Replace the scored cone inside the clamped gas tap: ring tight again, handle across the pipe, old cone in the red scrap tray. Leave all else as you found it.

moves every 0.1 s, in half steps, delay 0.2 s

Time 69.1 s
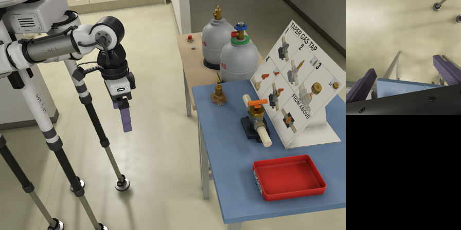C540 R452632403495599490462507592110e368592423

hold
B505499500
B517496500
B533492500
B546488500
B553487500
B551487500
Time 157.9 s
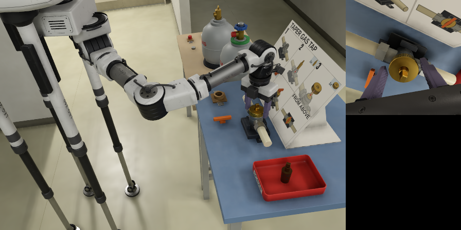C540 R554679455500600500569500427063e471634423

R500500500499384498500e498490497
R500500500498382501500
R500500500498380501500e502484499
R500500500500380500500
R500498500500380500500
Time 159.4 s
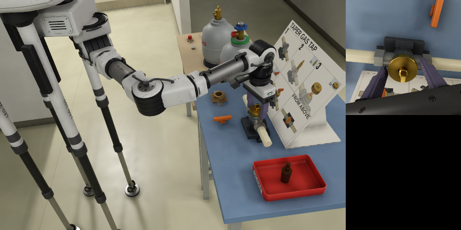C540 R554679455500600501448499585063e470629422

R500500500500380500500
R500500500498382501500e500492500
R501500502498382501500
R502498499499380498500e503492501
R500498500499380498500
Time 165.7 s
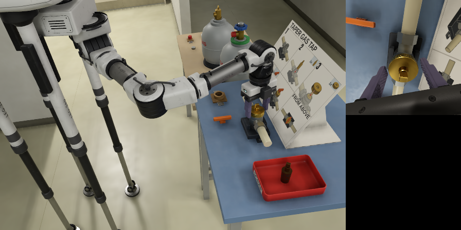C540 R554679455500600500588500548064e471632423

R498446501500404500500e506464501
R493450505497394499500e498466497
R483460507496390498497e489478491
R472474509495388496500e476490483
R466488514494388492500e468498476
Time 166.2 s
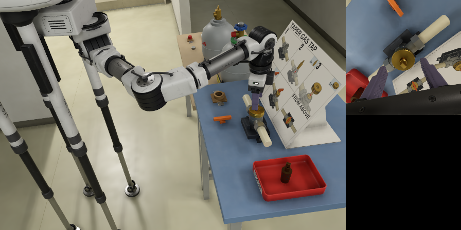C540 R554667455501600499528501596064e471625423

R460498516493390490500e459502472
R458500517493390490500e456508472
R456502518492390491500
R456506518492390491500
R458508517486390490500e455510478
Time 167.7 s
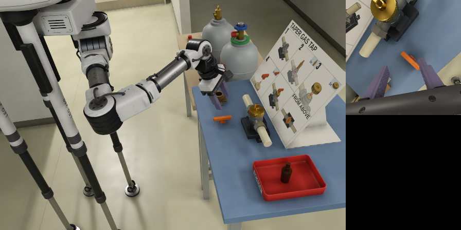C540 R527674466533594502450519416057e439631408

R501536502478442489500
R500520500488468494500
R500508500
hold
hold
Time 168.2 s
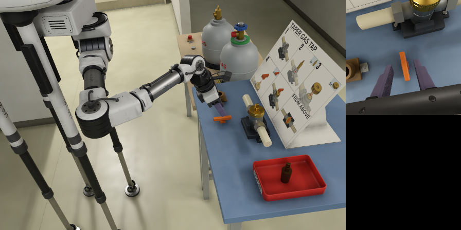C540 R526685467542590504511500401040e432633406

R500516500
R500532500500502500496
R500544500
R500544500500502500492
R500540500500500500500
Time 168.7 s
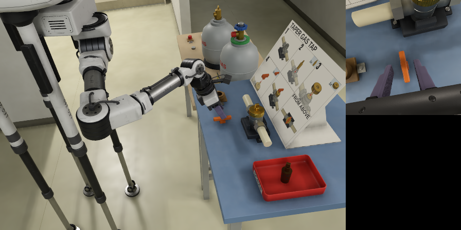C540 R526689467543590504510500400040e432635407

R500534500
R500520500
R500508500
hold
R500500500500500500468
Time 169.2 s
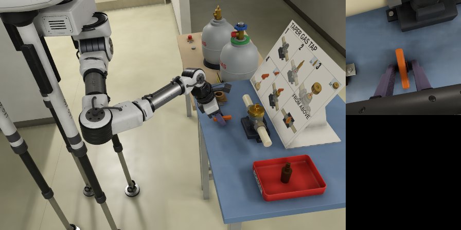C540 R526697467543590504510500400032e432639407

hold
hold
hold
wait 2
R500478500
R500452500
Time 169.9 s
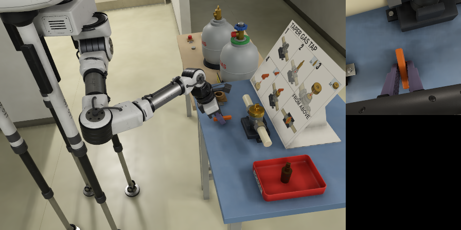C540 R526697467543590504510500400016e432640407

R500424500
R501406502
R504394499
R512394496
R537408487
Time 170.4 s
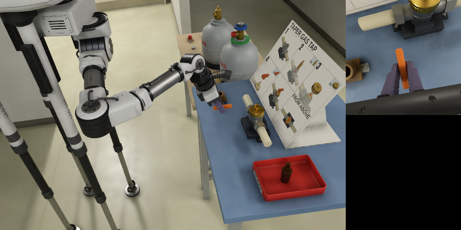C540 R527681467543590504510500400016e432632406

R564430473
R589460463e554478514
R597482457e555488516
R590496462e553496517
R575502468e545502515
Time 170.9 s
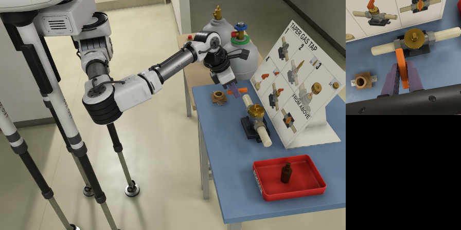C540 R541663461542591504510500401016e441622408

R548516479e530510511
R525528487e513512505
R508522494e503514501
R502506499e500506500
Re500502500
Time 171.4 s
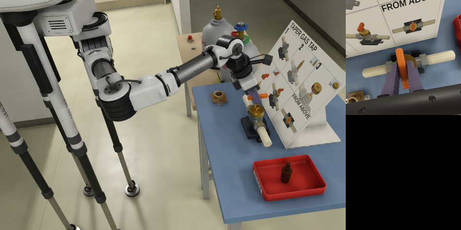C540 R555666455542591504510500400016e450623411

hold
hold
R497502499
R497504499
R499508498
R500510500
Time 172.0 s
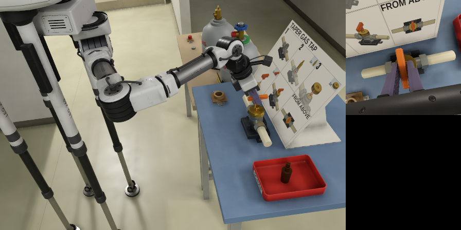C540 R555666455542590504510500400016e450623411

R500512500
R500512500
R500512500
R498514501
R498512501
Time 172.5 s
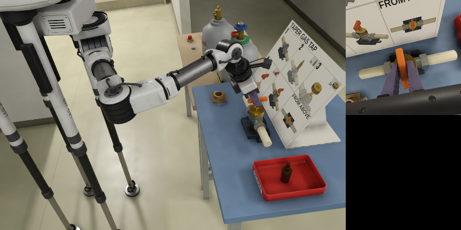C540 R555669455543590504510500400016e450625411

R500512500
hold
R500500500500500500500
hold
hold
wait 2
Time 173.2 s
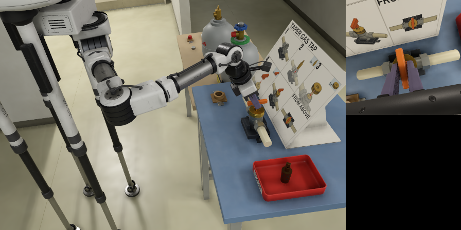C540 R555671455543590504510500400016e450626411

hold
R500500500500500500516
R498500501
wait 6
R500476500
R497450499501500502513
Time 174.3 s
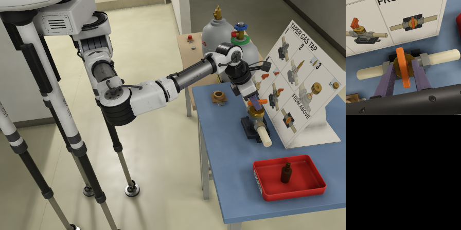C540 R554671455543590504510500400032e449626411

R487422499
R474410498500500500536e485450496
R459406497
R449412496500500500529
R453430496
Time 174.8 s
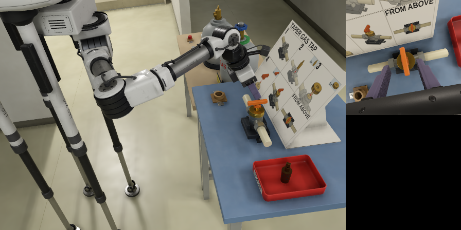C540 R551655455543590504510500400058e448620411

R466450497
R482474498
hold
R500500500
hold
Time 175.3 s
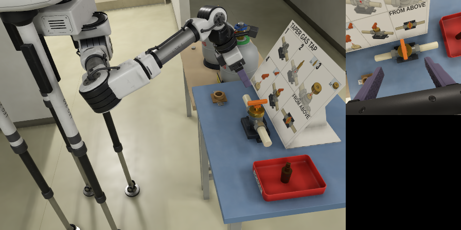C540 R542641454543590504510500400080e441613409

hold
hold
hold
hold
hold
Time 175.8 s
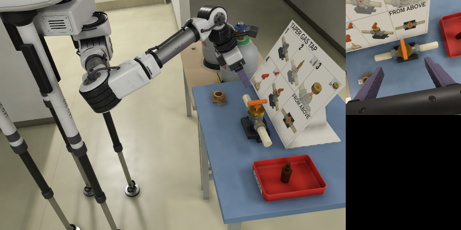C540 R542641454543590504510500400080e441613409

hold
hold
hold
hold
hold
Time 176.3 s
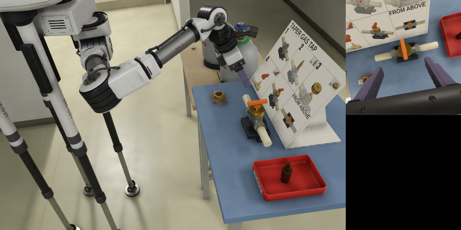C540 R542641454543590504510500400080e441613409

done
